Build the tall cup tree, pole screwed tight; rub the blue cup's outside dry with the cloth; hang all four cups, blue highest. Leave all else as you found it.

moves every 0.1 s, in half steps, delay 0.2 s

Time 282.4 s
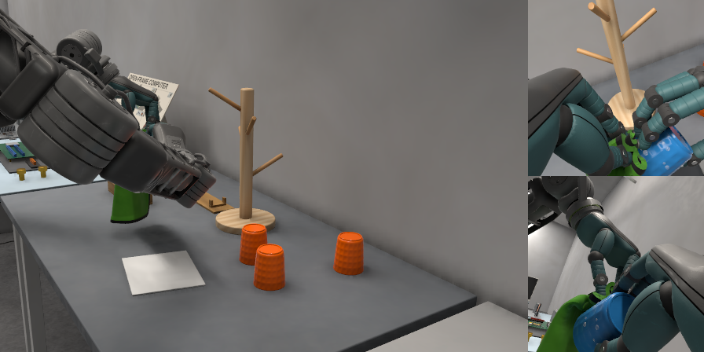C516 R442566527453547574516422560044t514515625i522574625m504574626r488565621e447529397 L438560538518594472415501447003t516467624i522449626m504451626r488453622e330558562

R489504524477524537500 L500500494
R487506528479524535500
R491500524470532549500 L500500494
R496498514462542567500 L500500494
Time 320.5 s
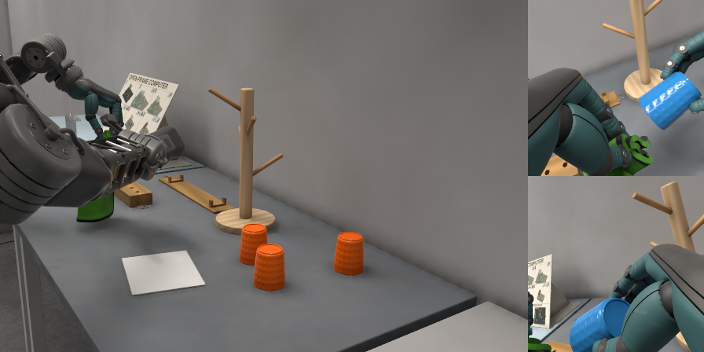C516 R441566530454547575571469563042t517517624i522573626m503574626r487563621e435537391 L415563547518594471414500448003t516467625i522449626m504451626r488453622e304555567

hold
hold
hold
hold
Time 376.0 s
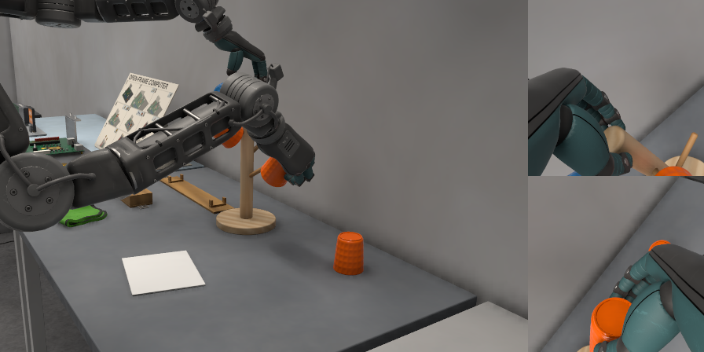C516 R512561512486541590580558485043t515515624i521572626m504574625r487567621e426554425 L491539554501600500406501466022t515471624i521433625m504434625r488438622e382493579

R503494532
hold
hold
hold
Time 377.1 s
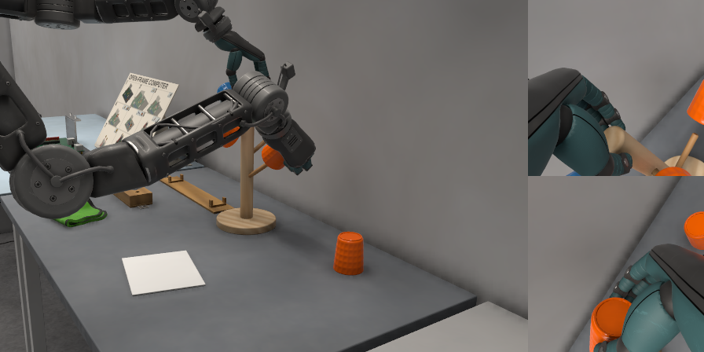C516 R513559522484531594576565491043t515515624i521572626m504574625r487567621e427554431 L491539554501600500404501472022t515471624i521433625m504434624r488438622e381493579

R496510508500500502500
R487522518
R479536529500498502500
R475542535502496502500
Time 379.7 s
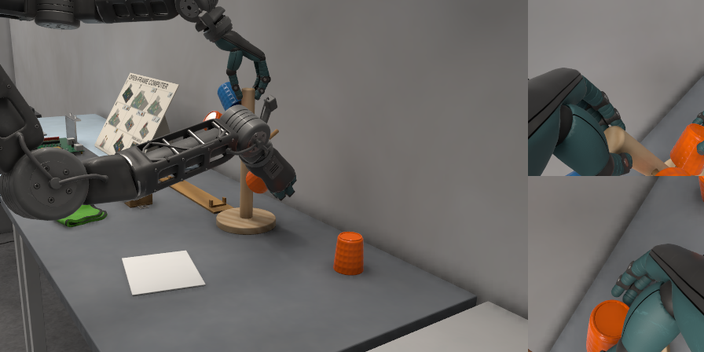C516 R504575534481531593574567493080t515499624i521594626m504593625r487588622e424555433 L491539554501600500404501472022t515471624i521433625m504434624r488438622e381493579

Rt500501500
hold
R502498498
R504494490
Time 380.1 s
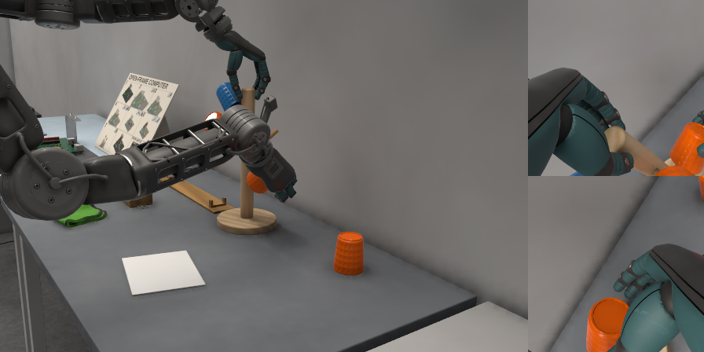C516 R504575534481531593574567493082t515498625i521595626m504595625r487596621e424555433 L491538554501600500404501472022t516471624i521433625m504435624r488438622e382493579

R511486478
R517476461
R522466445
R528456431496500498500 Lt501484495
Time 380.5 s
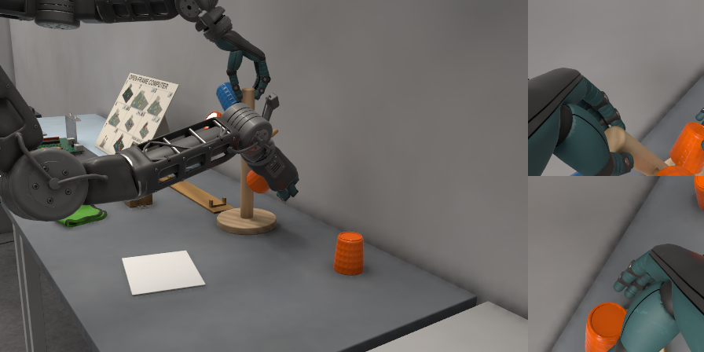C516 R506573530481531593574567493081t515499625i521595626m504595625r487596621e425555430 L491538554501600500404501472022t516471624i521433625m504435624r488438622e382493579

R535454421492500494500
R541468417484500487500
R541488419477500481500
R541502425471500479500
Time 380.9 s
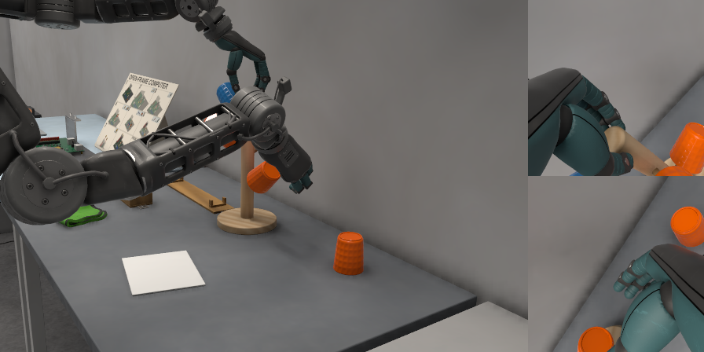C516 R513565514483537591577563489081t515499625i521595626m504595625r487596621e428553421 L491538554501600500404501472022t516471624i521433625m504435624r488438622e381493579

R538508431469500477500
R536512435469500477500
R534514437469500477500 L500498500500502500500
R534518441469500477500 L500496500500512500500
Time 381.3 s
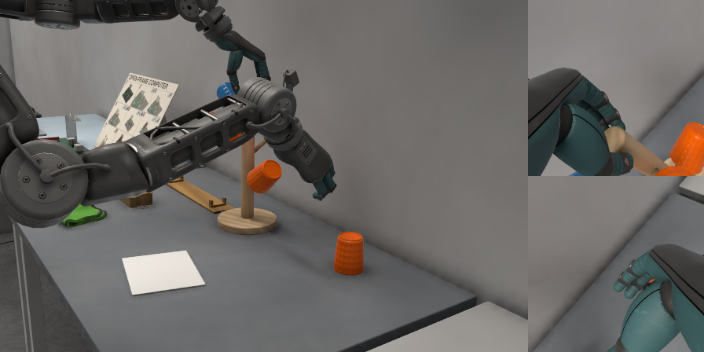C516 R521567499491557582586546477081t515499625i521595626m504595625r487596621e431550413 L491538554501600500404501472022t516471624i521433625m504435624r488438622e381493579

R532520445469502477500 L500498500500522500500
R528526451469502477500 L500498500500532500500
R524530455471500477500e501490474 L500498502500538500500e494498510
R521534459471500477500 L500498502500540500500
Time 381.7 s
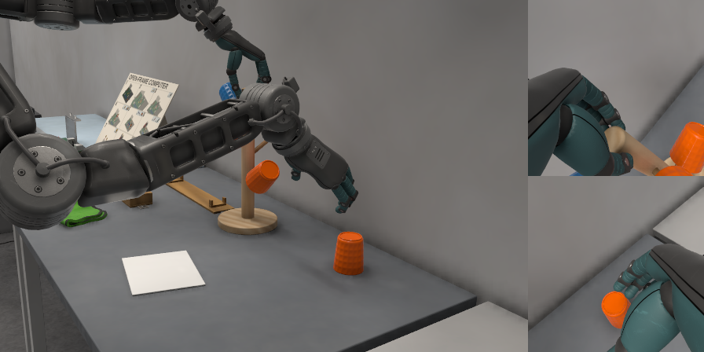C516 R528572487502574567591526469081t515499625i521595626m504595625r487596621e432547408 L491538554501600500401501485022t516471624i521433625m504435624r488438622e380494581

R521534463471500477500 L500498502500540500500
R517532471475500481500 L500498498500540500500
R513524476480500485500 L500498500500540500500
R506512488 L500498500500540500500
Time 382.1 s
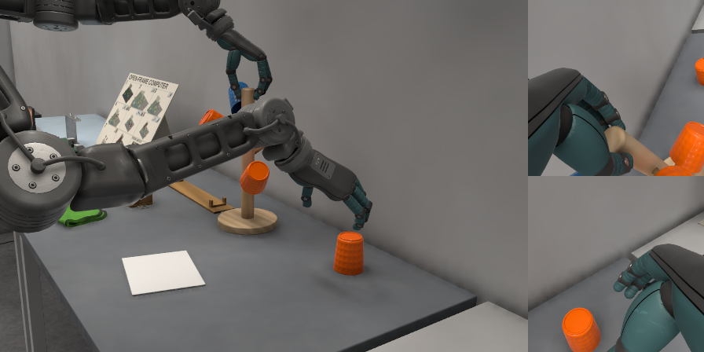C516 R533579479514585551594505466081t515499625i521595626m504595625r487596621e432546404 L491538554500600500401500513022t516471624i521433625m504435624r488438622e380495581

R502504496496500498500 L500498500500540500500
L500498500500540500500
L500498500500540500500
L500498500500540500500
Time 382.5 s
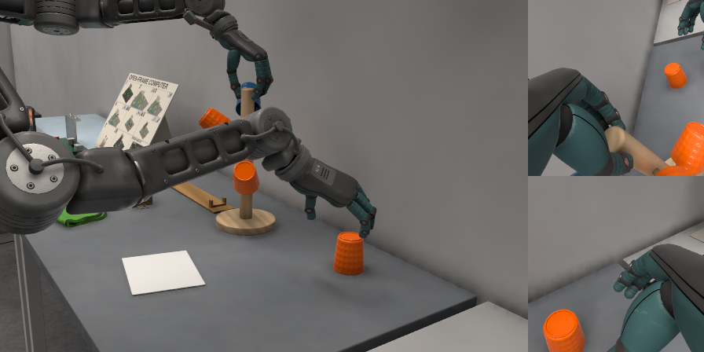C516 R534581477517587547594500466081t515499625i521595626m504595625r487596621e432547404 L491538554500600499409500541022t516471624i521433625m504435624r488438622e381496579

L500498500500540500500
L500498500500540500500
L500498500502540500500
L500498500502536500500e529476457
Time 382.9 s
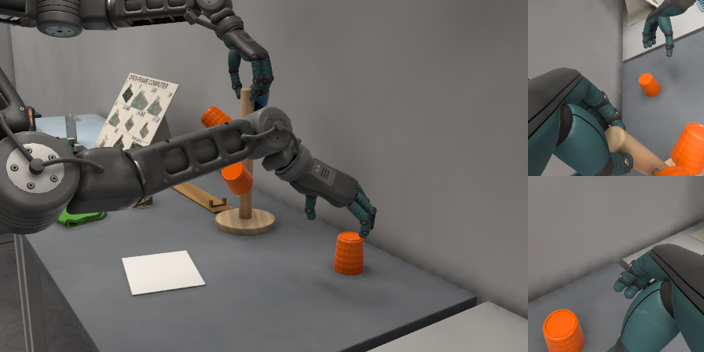C516 R534581477517587547594500466081t515499625i521595626m504595625r487596621e432547404 L490538554500600499424501564022t516471624i521433625m504435624r488438622e385496573

L500498500500530500500
L500498502500518500500
hold
hold
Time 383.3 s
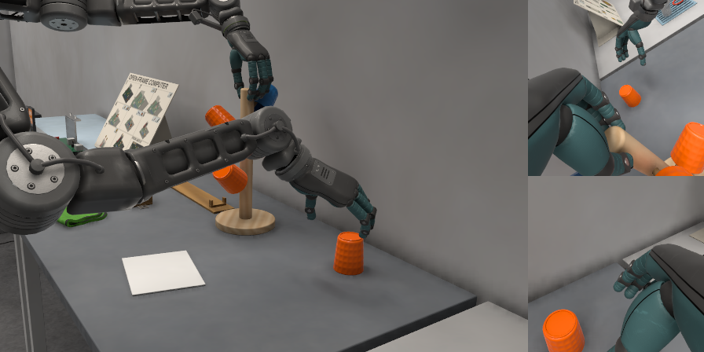C516 R534581477517587547594500466081t515499625i521595626m504595625r487596621e432547404 L490538554500600499439501579022t516471624i521433625m504435624r488438622e390492565

hold
R511508520 Lt500492498i500507498m500503499
R523516541 Lt499500500i500501500m500501500
R532526565500502500500 Lt500502500i500498500m500498500r500498500
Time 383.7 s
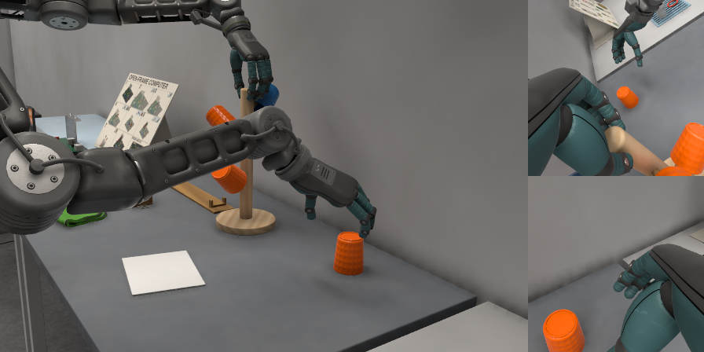C516 R535582479517587547594500466081t515499625i521595626m504595625r487596621e432547405 L490538553500600499439501579023t515472624i522433625m504434624r488438622e390492565

R536536573 Lt500504500i500496500m500495500r500495500
R532544567 L500492500t500511500i500489500m500489500r500486500e500488504
R524548551 L500484500t500514500i499485500m500486501r500487500e500482506
R513550530 L500474500i499491500m500490501r500488500e500476506
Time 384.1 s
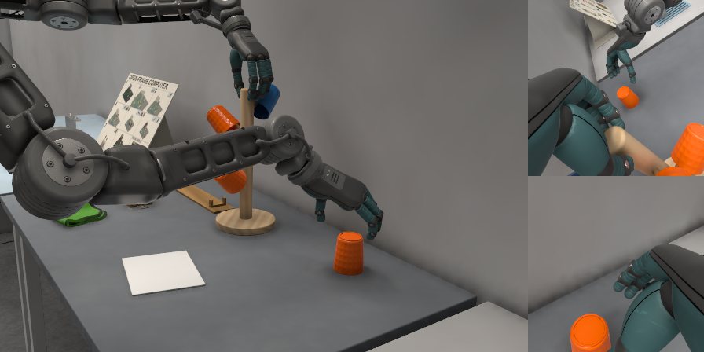C516 R541588491517586547594500465081t515499625i521595626m504595625r487596621e437547421 L490538554500600499439500579033t515477624i522428626m504429625r488432622e390491565

R505550516 L500472500t500505500r500493499e500478502
R500542506 L500468500e502476502
R500532502 L500470500
R500516500 L500472500r500499500
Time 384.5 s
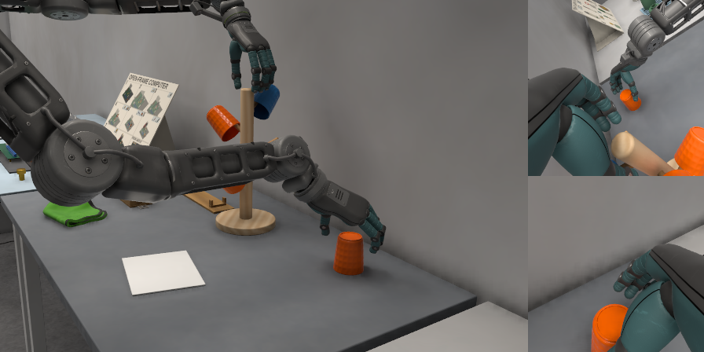C516 R543598496517587547594500465081t515499625i521595626m504595625r487596621e438546428 L491532554500600499439500579053t515487624i521419626m504419626r488419621e390486566

L500480500
R500500500 L500488498
hold
R500500500
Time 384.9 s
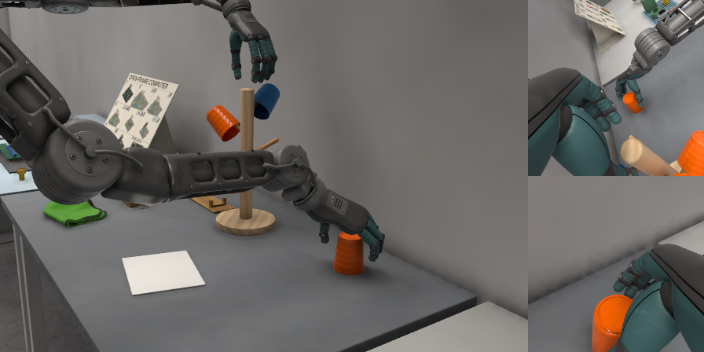C516 R543600496518586547594500465081t515499625i521595626m504595625r487596621e438547429 L491528554500600499439500579053t515487624i521419626m504419626r488419621e390484566

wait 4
L500502500
hold
hold
hold
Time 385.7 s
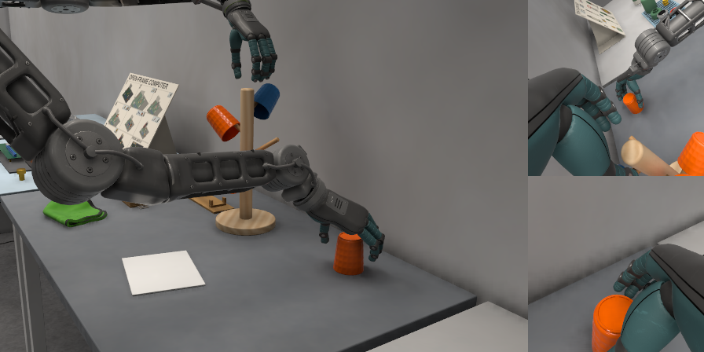C516 R543600496518587547594500465081t515499625i521595626m504595625r487596621e438546429 L491528554500600499439500579053t515487624i521419626m504419626r488419621e390484566

Rt500504500i500497500m500495500r500494500
hold
Rt500504500i500497500m500495500r500495500
Rt500504500i500497500m500495500r500495500
Rt500504500i500497500m500495500r500495500
Rt500504500i500497500m500495500r500495500
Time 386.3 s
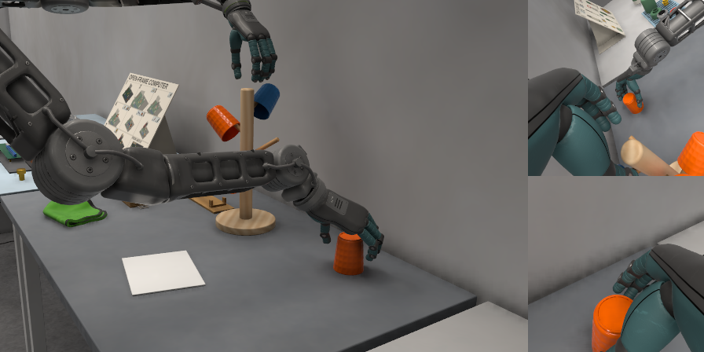C516 R543600496518587547594500465073t515503625i521592626m504590625r487590621e438546429 L491528554500600499439500579053t515487624i521419626m504419626r488419621e390484566

Rt500504500i500497500m500495500r500495500
Rt500504500i500497500m500495500r500495500
Rt500504500i500496500m500495500r500495500
Rt500504500m500495500r500495500
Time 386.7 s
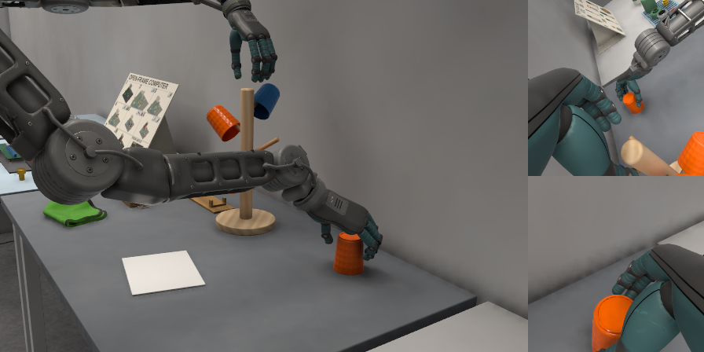C516 R543600496518587547594500465063t515508625i521588626m504583625r487583621e438546429 L491528554500600499439500579053t515487624i521419626m504419626r488419621e390484566

Rt500504500i500496500m500495500r500495500
Rt500504500i500496500m500495500r500495500
Rt500504500i500496500m500495500r500495500
Rt500499500i500496500m500498500r500495500
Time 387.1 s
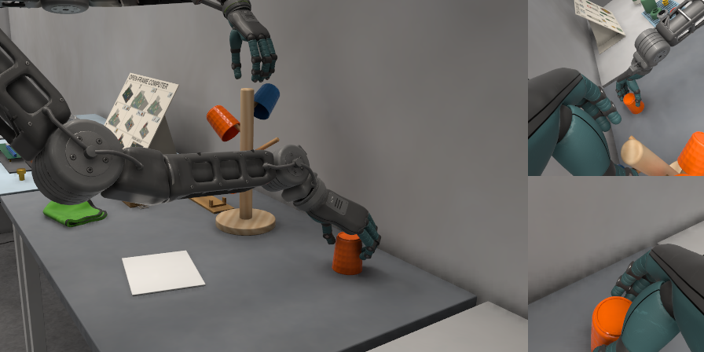C516 R543600496518587547594500465053t515513625i521583626m504577625r488577621e438546429 L491528554500600499439500579053t515487624i521419626m504419626r488419621e390484566

Ri500495500m500500499r500495500
Ri500495500r500495500
Ri500494500r500495500
Ri500494500r500495500
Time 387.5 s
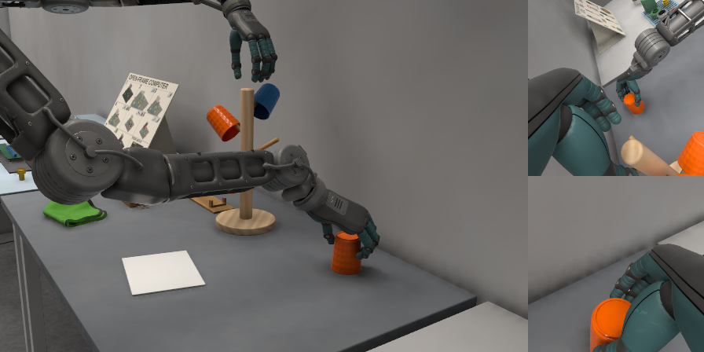C516 R543600496518587547594500465050t515512625i521578626m504576625r488570621e438546429 L491528554500600499439500579053t515487624i521419626m504419626r488419621e390484566

Ri500494500r500495500
Ri500494500m500501501r500501500
Rt500503500i500498500
Rt500512499i500496499m500498500
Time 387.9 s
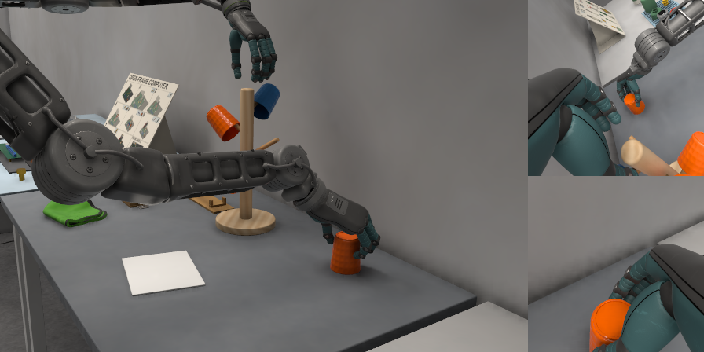C516 R543600496518587547594500465048t515510625i521571626m504576625r487565622e438546429 L491528554500600499439500579053t515487624i521419626m504419626r488419621e390484566

Rt501521497i500491497m500495498r500500499
Rt501524496i499487496m500494498r500498499
R500492500i499486496r500497499 L492498504500496498500
R500480500t501523496i499484496m500493499 L476494509498490496500
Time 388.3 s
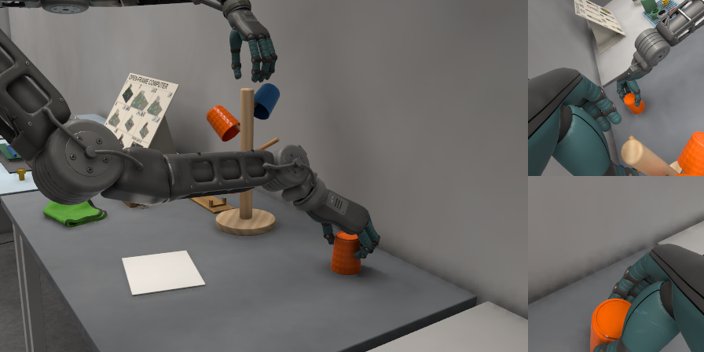C516 R543600496518587547594500465044t515514624i522571626m504575625r487568621e438546429 L491528554500600499439500579053t515487624i521419626m504419626r488419621e390484566

R500464500 L457492519498484494500
R500452500 L441488520496478494500
R502438500e511492482 L431486520494472494500e408502605
R502424500 L423484521494470492500e401492597
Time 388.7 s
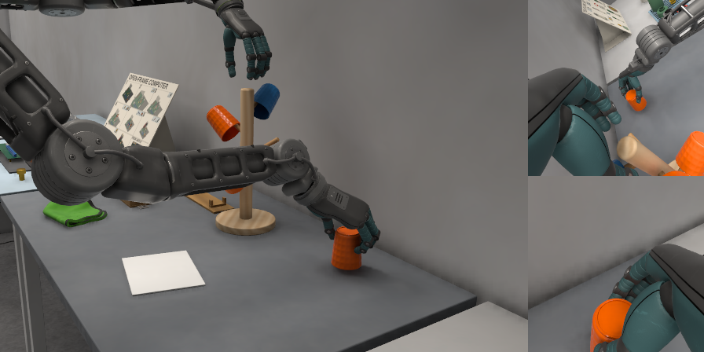C516 R543595496518586547594500465043t515514624i521570625m504574625r487567621e438546427 L485527556503600499433503574053t515487624i521419626m504419626r488418621e379487584

R500412502 L421484523494468490500
R496406512506500508500 L421486521494468490500
R491412522511500516500 L423488519494468492500
R489432532515500523500 L429490520494470492500
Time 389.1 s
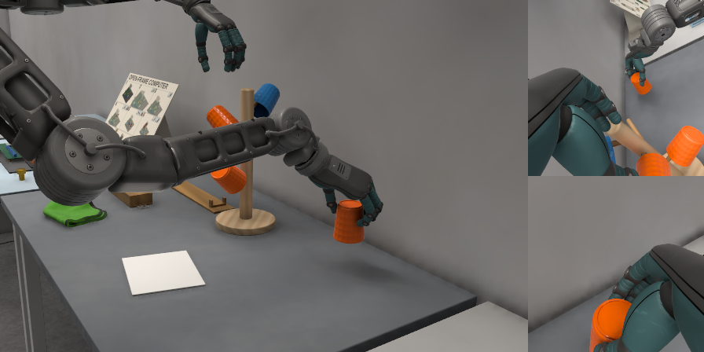C516 R543579496517586547594500465043t515514624i521570625m504574625r487567621e441544424 L470524561510599497418510557053t515487624i521419626m504419626r488418621e358486601

R487454536519500527500 L431494518492468492500
R483468539521500531500 L433498518492468492500
R483472539521500531500 L435500518494468492500
R483472539519500529500 L439500518494468492500
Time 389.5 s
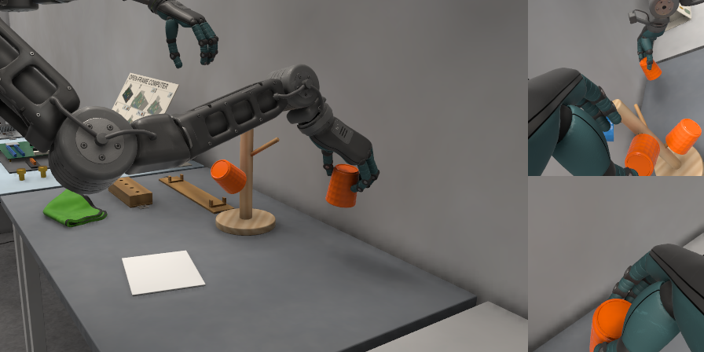C516 R540566503503582557592520466043t515514624i521570625m504574625r487567621e444541430 L455522564517598496408518536053t515487624i521419626m504419626r488418621e339485609

R483472539519500529500 L441502516494468492500
R483472539521500531500 L451502514496474494500
R483472541521500531500 L464500511496480496500
R478470545521500529500 L482500505498490498500
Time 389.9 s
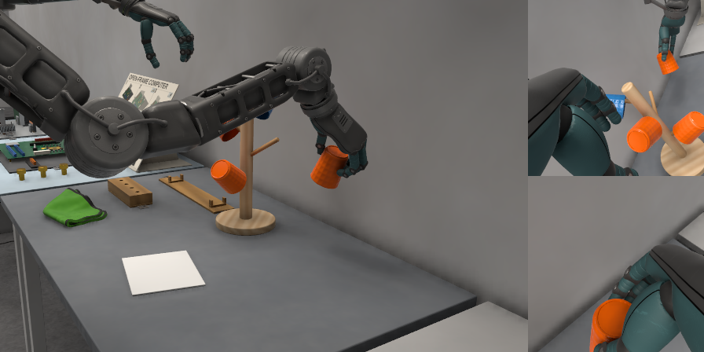C516 R535560512487572568585543471043t515514624i521570625m504574625r487567621e447538437 L443522568524597497404524514053t515487624i521419626m504419626r488419621e325486612

R474470549519500529500
R466468557519500529500
R462464563519500527500e503484534
R462468557517500523500
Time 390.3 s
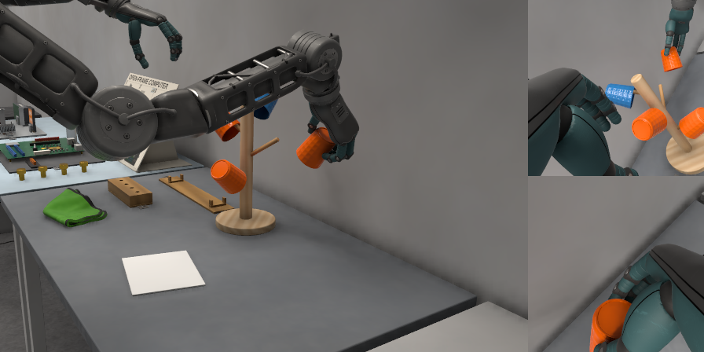C516 R530553521473557577574564478043t515514624i521570625m504574625r487567621e448534445 L440522569526597498404526508053t515487624i521419626m504419626r488418621e322486612

R473476541511500516500
R485490524506500510500
R496496508
hold
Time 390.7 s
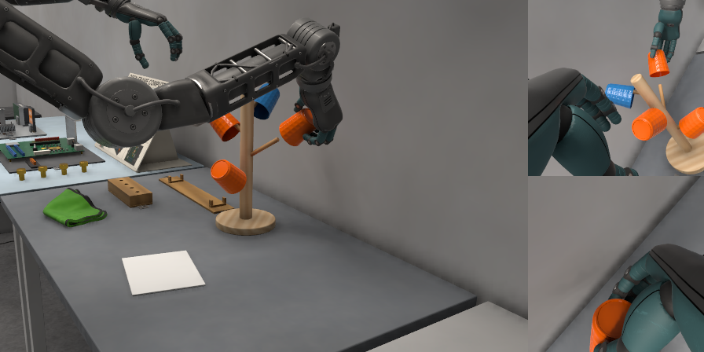C516 R523547532466545583564576485043t515514624i521570625m504574625r487567621e448532449 L440522569526597498404526508053t515487624i521419626m504419626r488418621e322486612

hold
R492510506500498500500
R482522511498498500500
R469536519498496502500
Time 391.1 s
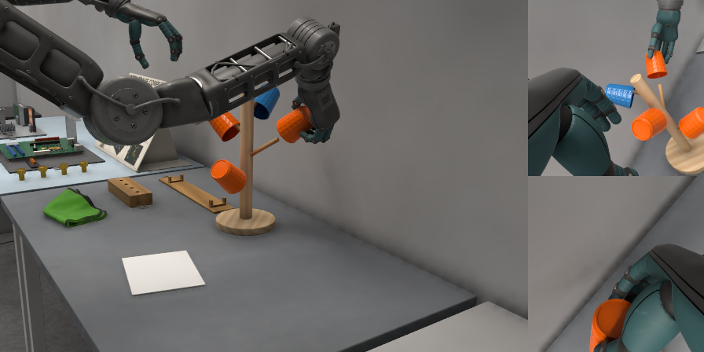C516 R522547532465544583563576486043t515514624i521570625m504574625r487567621e448533449 L440522569526597498404526508053t515487624i521419626m504419626r488418621e322486612

R463542523496496502500e490516488
R465542523498496502500e492516486
R471538517498498500500
R473536515500498500500
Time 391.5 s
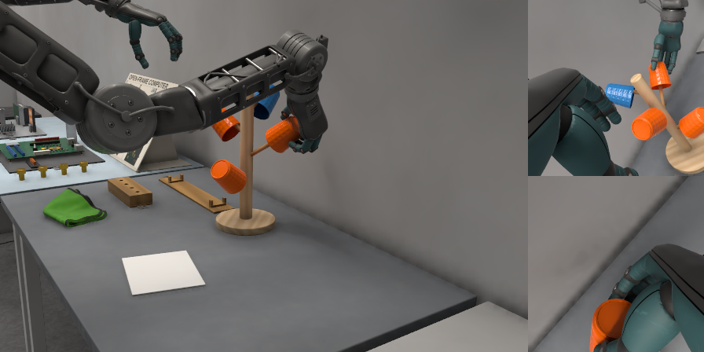C516 R515555537462546581563577486043t515514624i521570625m504574625r487567621e446536448 L440522569526597498404526508053t515487624i521419626m504419626r488418621e322486612

R477532515
R484526511
R488518508
hold
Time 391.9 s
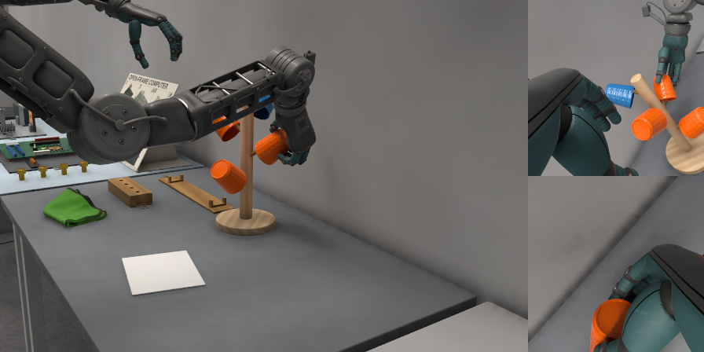C516 R511561540462545580563577486043t515514624i521570625m504574625r487567621e442539448 L440522569526597498404526508053t515487624i521419626m504419626r488418621e323486612

hold
hold
R500500500t502518497i499489497m501496499r500499500
Rt501506500i500496500m500499500
Rt500499500i500501500m500501500r500501500
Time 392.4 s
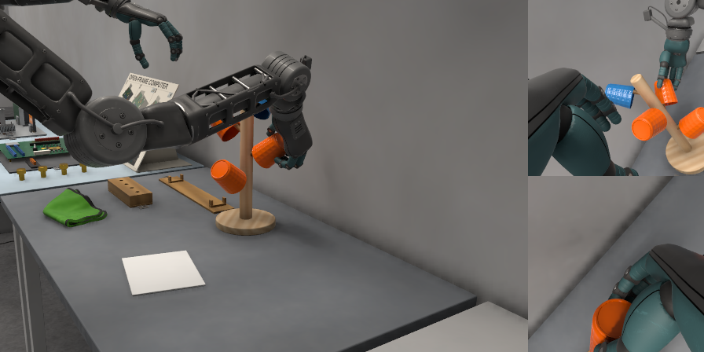C516 R510563540462546580563577486043t515514624i521570625m504574625r487567621e442540448 L440522569526597498404526508053t515487624i521419626m504419626r488418621e323486612

Rt499497500i500503500m500503500r500503500
Rt500495500i500505500m500505500r500506500
Rt500485499i500521499m500516500r500523500
Rt500483499i500525499m500521500r500523501
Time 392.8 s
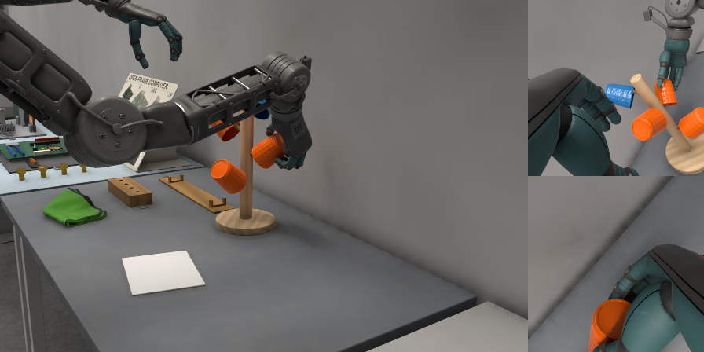C516 R510563540462546580563577486050t515511624i521574626m504577625r487570621e442540448 L440522569526597498404526508053t515487624i521419626m504419626r488418621e322486612

Rt500488500r501520500
Ri500508500r500511500
hold
Rt500501500
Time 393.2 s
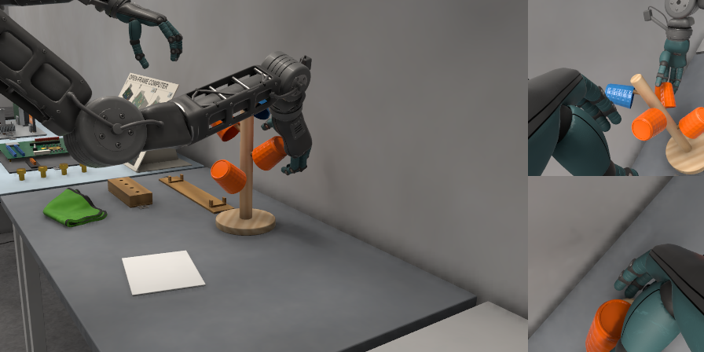C516 R510563540462546580563577486089t515495624i521599625m504597625r487596622e442540448 L440522569526597498404526508053t515487624i521419626m504419626r488418621e322486612

Ri500499500
R502498498
R508492492
R515484482
R525474469
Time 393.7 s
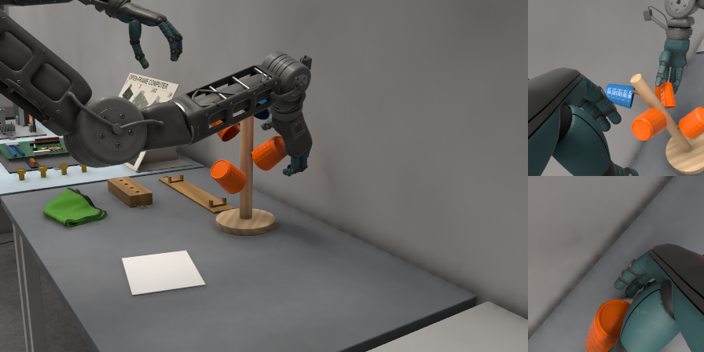C516 R510562539462546580563577486087t515496624i521598625m504598625r487598622e442540448 L440522569526597498404526508053t515487624i521419626m504419626r488418621e322486612

R533462459
R542446447
R542434437
R527432425
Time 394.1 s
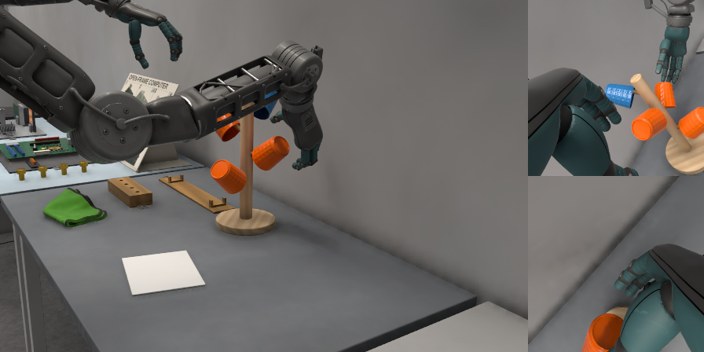C516 R517555532462546580563577486088t515496624i521598625m504598625r487598622e446537445 L440522569526597498404526508053t515487624i521419626m504419626r488418621e322486612

R511438418
R499452426
R496464444
R495482470
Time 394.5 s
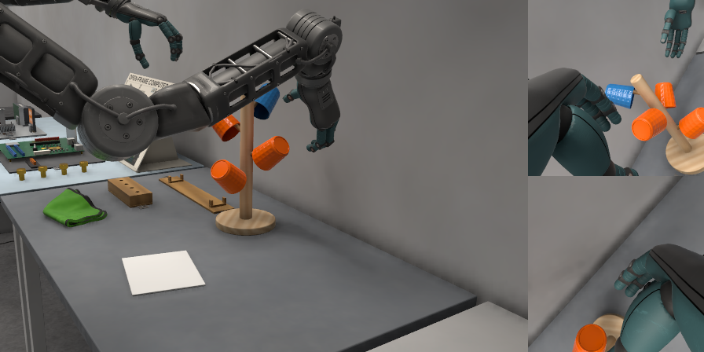C516 R520542516462546580563576486088t515496624i521598625m504598625r487598622e449535437 L440522569526597498404526508053t515487624i521419626m504419626r488418621e322486612

hold
hold
hold
R500498500
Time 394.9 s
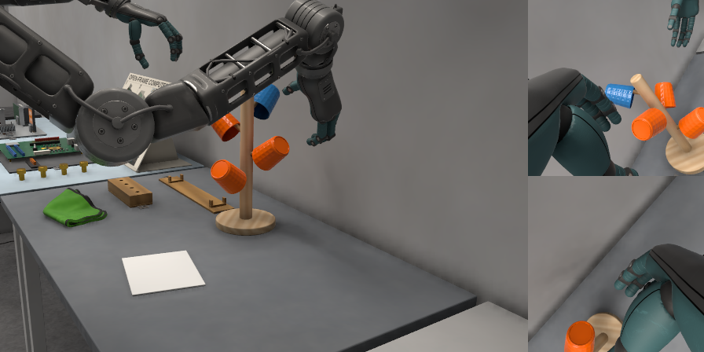C516 R519540512462546580563577486088t515496624i521598625m504598625r487598622e449536435 L440522569526597498404526508053t515487624i521419626m504419626r488418621e322486612

hold
hold
hold
hold
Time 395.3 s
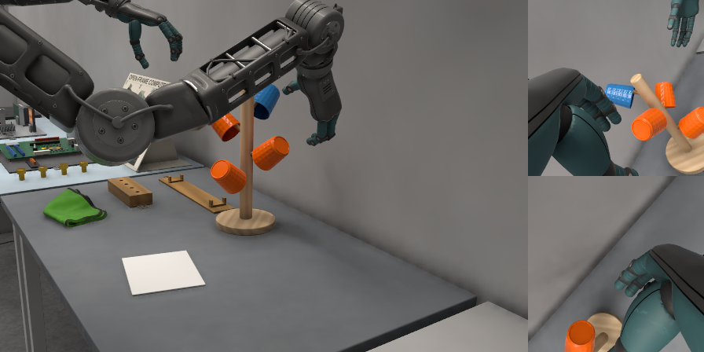C516 R519540512462546580563577486088t515496624i521598625m504598625r487598622e449536435 L440522569526597498404526508053t515487624i521419626m504419626r488418621e322486612

hold
hold
hold
hold
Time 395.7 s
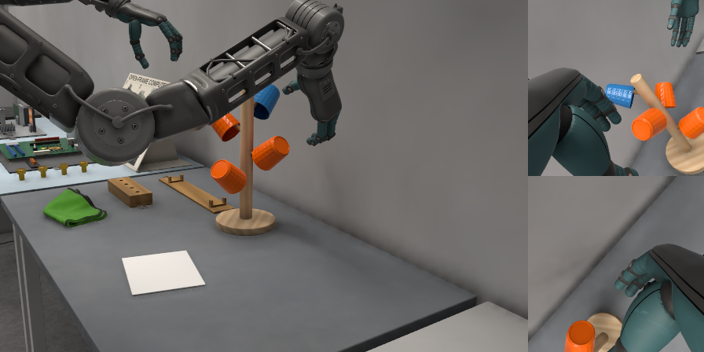C516 R519540512462546580563577486088t515496624i521598625m504598625r487598622e449536435 L440522569526597498404526508053t515487624i521419626m504419626r488418621e323486612

done
